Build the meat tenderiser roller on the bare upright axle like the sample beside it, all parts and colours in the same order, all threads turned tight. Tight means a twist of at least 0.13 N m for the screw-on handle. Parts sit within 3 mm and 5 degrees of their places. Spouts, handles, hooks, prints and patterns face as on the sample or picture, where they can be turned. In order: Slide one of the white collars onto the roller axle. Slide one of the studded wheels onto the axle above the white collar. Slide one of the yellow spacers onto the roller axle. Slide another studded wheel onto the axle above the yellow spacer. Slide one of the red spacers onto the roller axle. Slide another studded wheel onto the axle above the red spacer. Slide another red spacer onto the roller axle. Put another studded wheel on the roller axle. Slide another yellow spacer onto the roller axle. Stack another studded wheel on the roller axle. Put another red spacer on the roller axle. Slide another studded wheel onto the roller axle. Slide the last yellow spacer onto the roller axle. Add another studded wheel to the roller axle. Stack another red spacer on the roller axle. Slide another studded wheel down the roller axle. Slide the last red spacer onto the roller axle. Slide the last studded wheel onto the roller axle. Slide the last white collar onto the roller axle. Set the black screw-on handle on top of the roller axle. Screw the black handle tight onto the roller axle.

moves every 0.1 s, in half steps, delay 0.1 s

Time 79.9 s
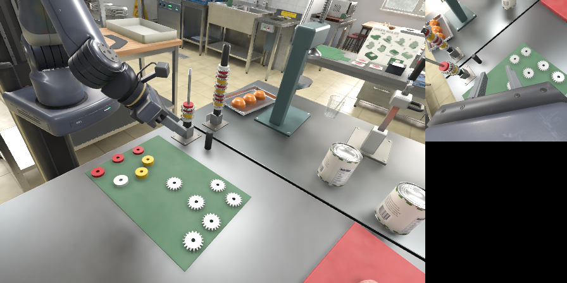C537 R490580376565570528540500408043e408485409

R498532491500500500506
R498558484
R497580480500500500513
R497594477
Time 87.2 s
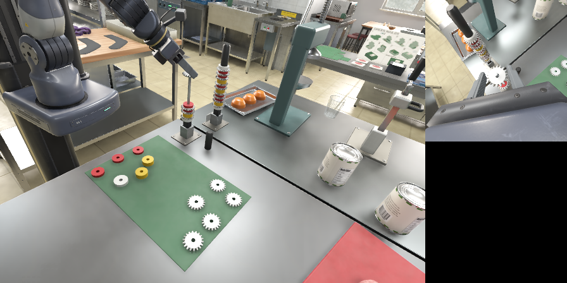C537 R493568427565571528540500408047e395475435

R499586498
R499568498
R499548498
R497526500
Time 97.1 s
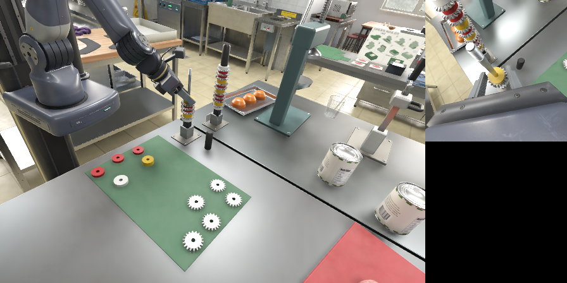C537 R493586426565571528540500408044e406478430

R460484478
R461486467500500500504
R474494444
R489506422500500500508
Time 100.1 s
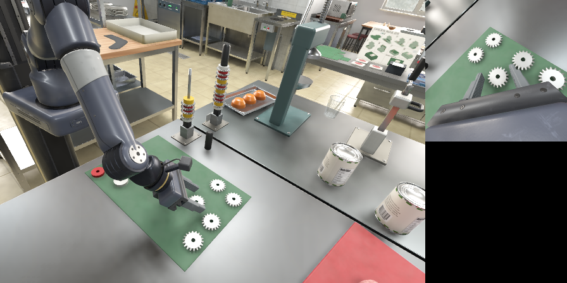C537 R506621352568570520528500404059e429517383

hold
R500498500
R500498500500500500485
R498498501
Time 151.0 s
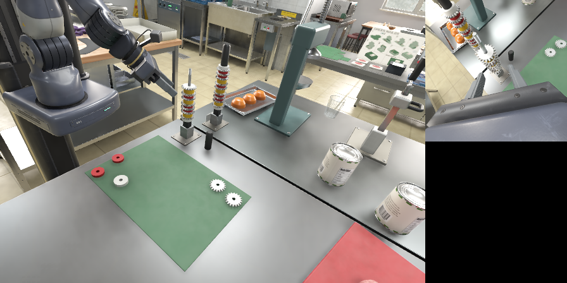C537 R476579416567570523532500405047e391474434

R433572448498494501500
R433570448498494501500
R432572450500494503500
R430570448501494502500
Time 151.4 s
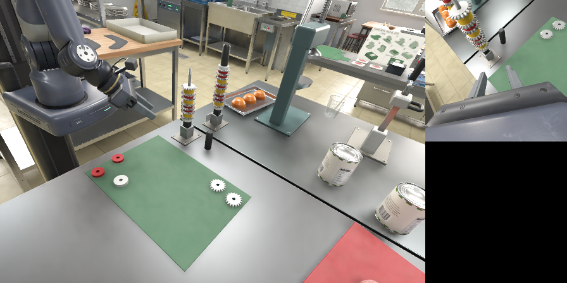C537 R462595405566571525536500407045e398478419

R432568447500494500500
R435564447498494501500
R440560448
R450554453498498501500
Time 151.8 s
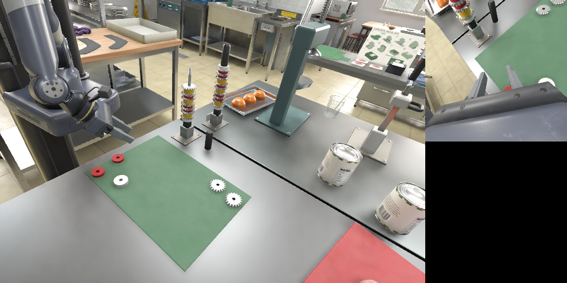C537 R448609393565570528539500408045e399487399

R467542468
R483526482
R493512495
hold
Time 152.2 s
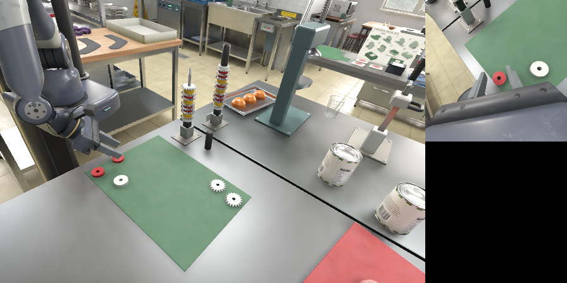C537 R443615388565571528540500408045e398492391

R500500500500500500500
hold
hold
hold
R501512502
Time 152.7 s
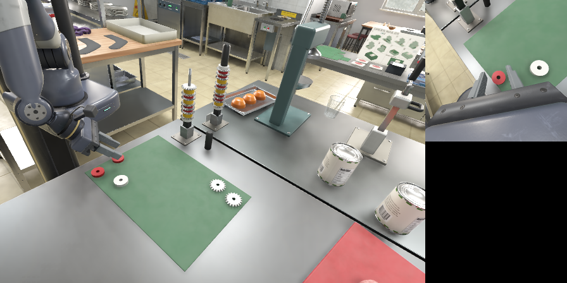C537 R443616388565571528540500408045e398492390

R501526502
R500528500
R500522500
R498514501
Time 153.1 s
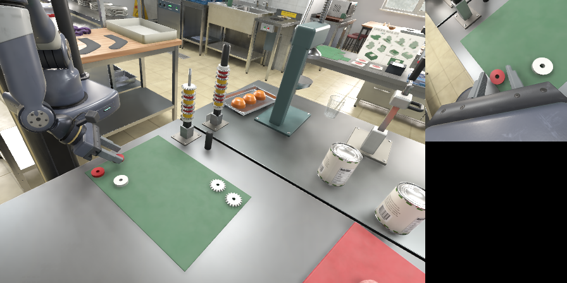C537 R444621388565571528540500408045e400496386

hold
hold
R500498500500500500486
hold
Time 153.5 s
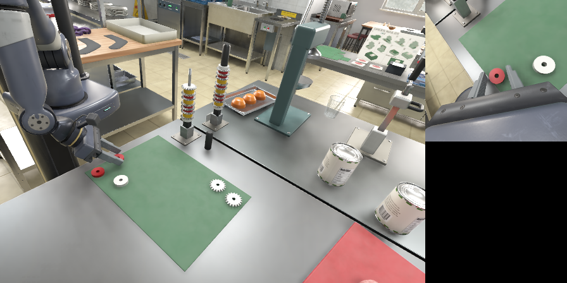C537 R444622388565571528539500408037e400497385

hold
R498500501
hold
R498500501500500500496
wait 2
R498484501
R502464503
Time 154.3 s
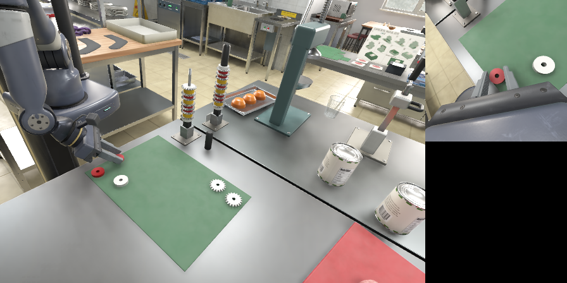C537 R443621388565571528540500408034e399496386

R513438507
R527418514
R539408523
R548410528
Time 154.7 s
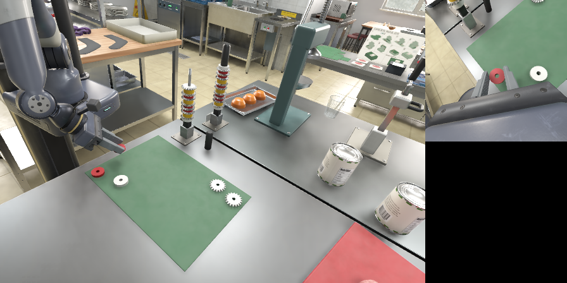C537 R449604391565571528540500408034e397484403

R551412531
R552414533
R554414536
R557416539
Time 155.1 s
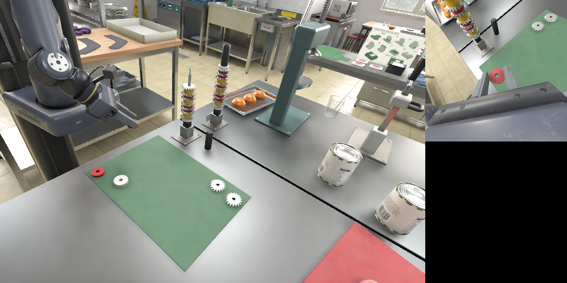C537 R459588398565571528540500408034e392476423

R555418543
R555420543
R555422546
R557426549
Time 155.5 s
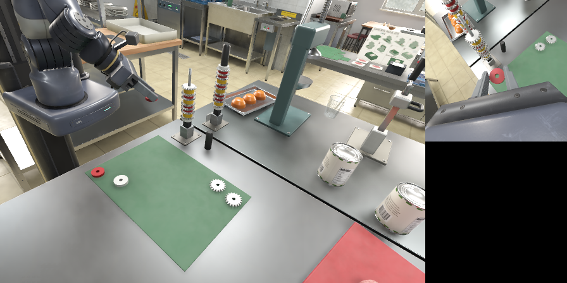C537 R471570407565571528540500408034e386473435

R560430552
R562438555
R562454558
R558470554
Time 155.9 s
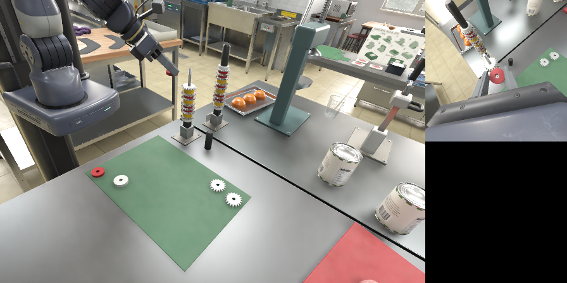C537 R484556419564571528540500408034e383473440

R546492538
R527510522
R512518508
R503514500
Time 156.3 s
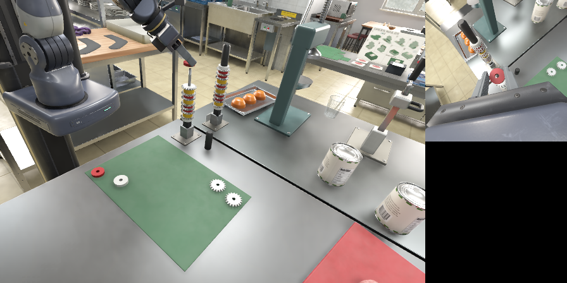C537 R493556427564571528540500408034e387473439

R499512498
R497510500
R497506500
R499502498
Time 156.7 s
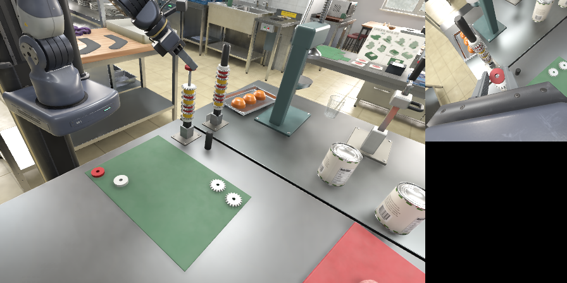C537 R493558427565571528540500408034e388473438

hold
hold
hold
R497516500
R497536500
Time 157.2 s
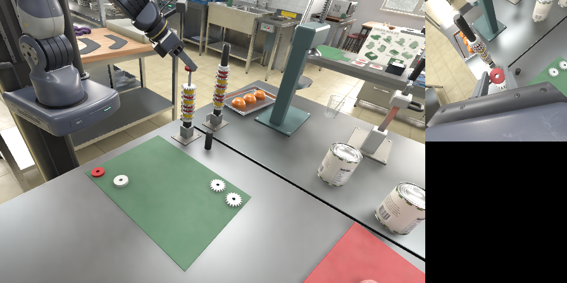C537 R493559427565571528540500408034e389473438

R499552498
R499556498
R500542500
R498522501500500500510
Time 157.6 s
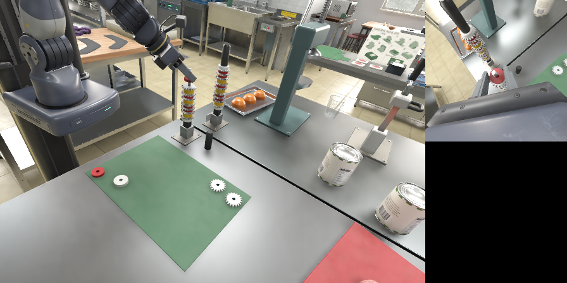C537 R493570427565571528540500408034e395475435

R499508498
hold
hold
hold
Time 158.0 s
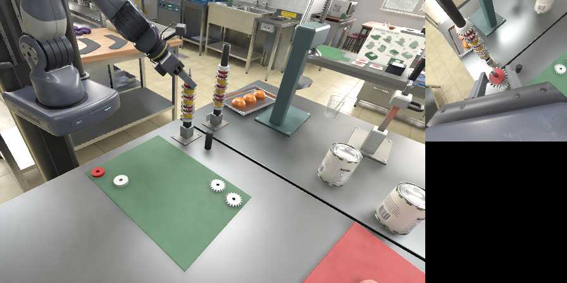C537 R493572426565571528540500408044e396475435

hold
R482492494
R469486487
R459482477
R458486467500500500504
R473504447500502500500
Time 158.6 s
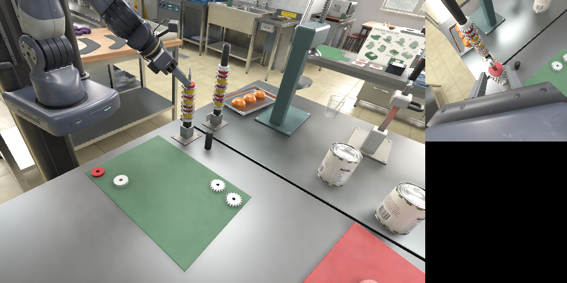C537 R487569423565571528540500408044e390473436

R492524429500504500512
R514542418500506500500
R528554416500510500500
R539562420500512500500
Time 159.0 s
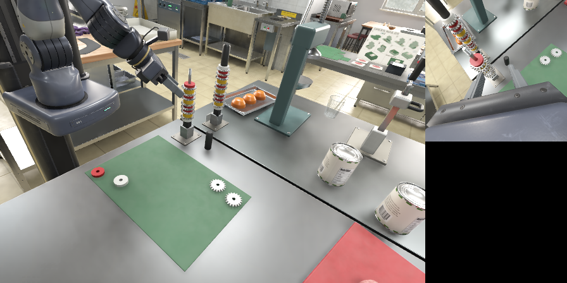C537 R487575407566571526537500407056e399477426

R544564424500514500500
R551564429498514501500
R554566434497514500503
R559566435499514498500
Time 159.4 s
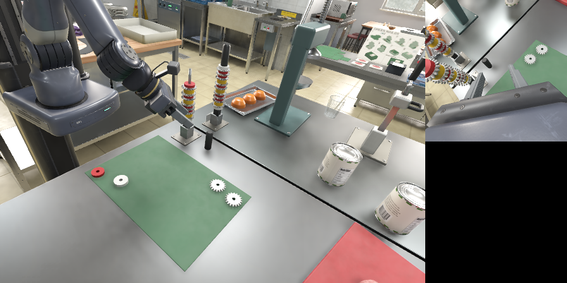C537 R499591389568571518526500403059e415486413

R560564437500514500500
R564564439500514500500
R564564442499512498500
R560560447499508498500
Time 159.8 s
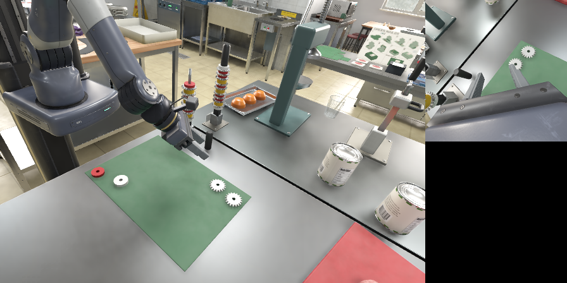C537 R511604377569571513518501402059e428500402

R552552453500506500500
R536538469
R519522485
R506510495499500498500
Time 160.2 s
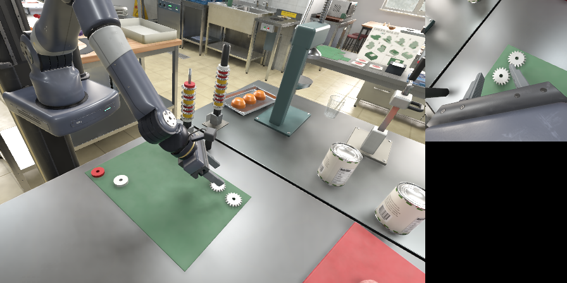C537 R521615368570571511514501401059e435510397

hold
hold
hold
hold
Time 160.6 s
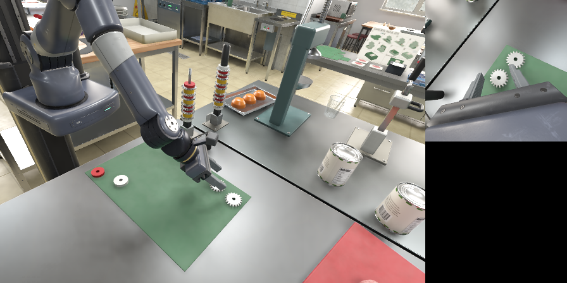C537 R521616368570571510515500401059e435511397

hold
hold
R498496501
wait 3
R498512501
R498526501
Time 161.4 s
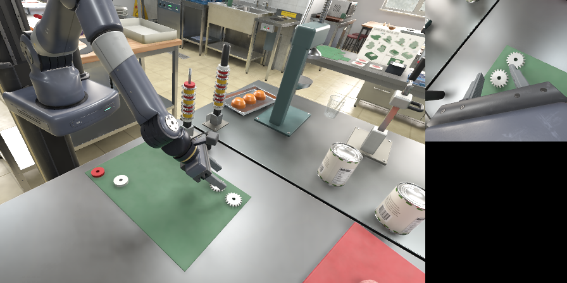C537 R521617368570571510514500401059e436511397

R498530501
R497524500
R497512500
hold
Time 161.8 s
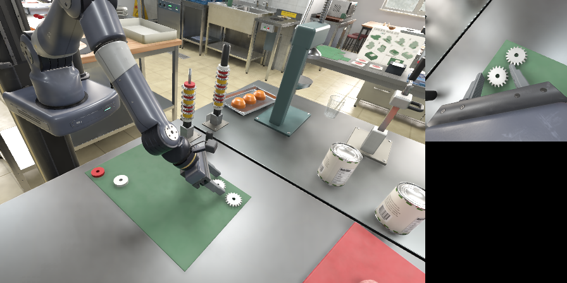C537 R521622368570571510514500401059e438515395

hold
R498498501500500500485
hold
hold
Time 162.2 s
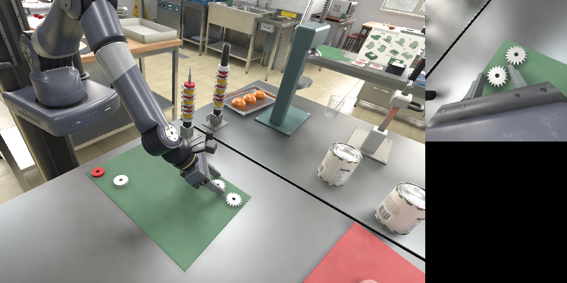C537 R521622368570571510514500401048e438515395

hold
hold
R500498500500500500496
hold
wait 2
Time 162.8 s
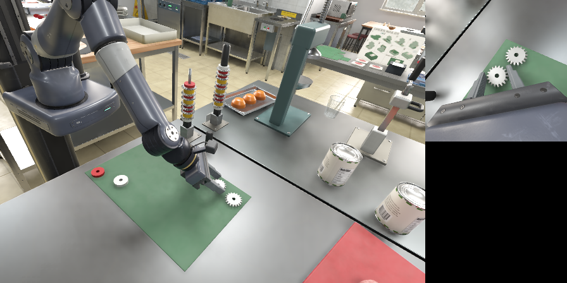C537 R521622368570571510514500401047e438515395

R497482500
R497460502
R492430512
R487410523500498500500
R481400533500494500500
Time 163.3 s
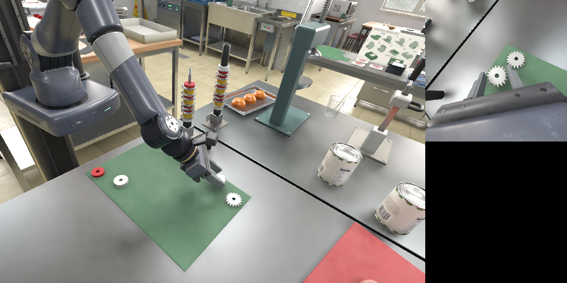C537 R520611370570571510515500401047e433505400

R477402541500492500500
R475404548500490500500
R474408554500488500500
R472412558500488500500
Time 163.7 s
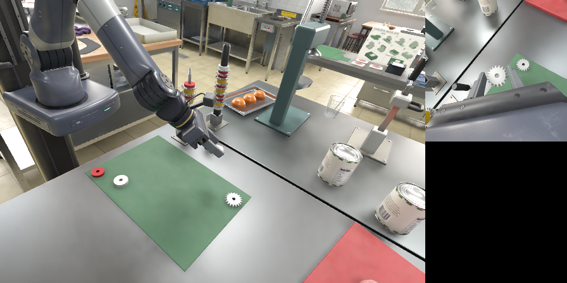C537 R515590379569571514521500402047e422491410

R470414562500488500500
R467416565502490499500
R465420566502490499500
R465426571500488500500
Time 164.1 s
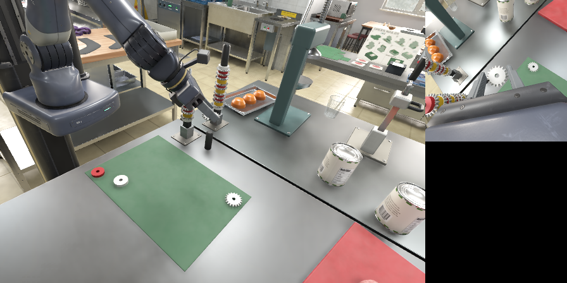C537 R509572393568570520528500404047e410481421

R463428576500488500500
R461436582501488502500
R458446585501488502500
R459462584500492500500
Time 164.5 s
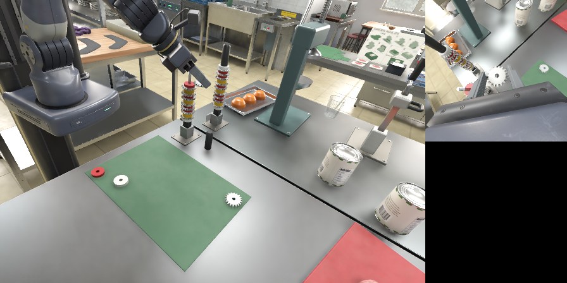C537 R501557410566571526537500407047e396475433

R461478580
R470498562502498499500
R480512539
R491518517
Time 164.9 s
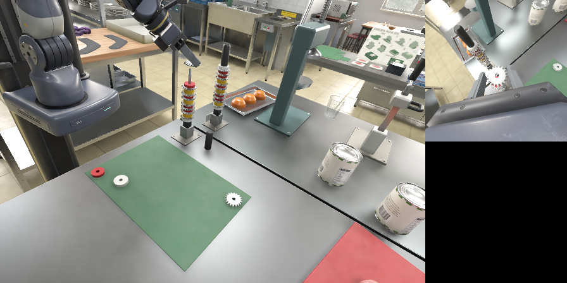C537 R494554425565570528539500408047e387473439

R497516505
R499514498
R499512498
hold
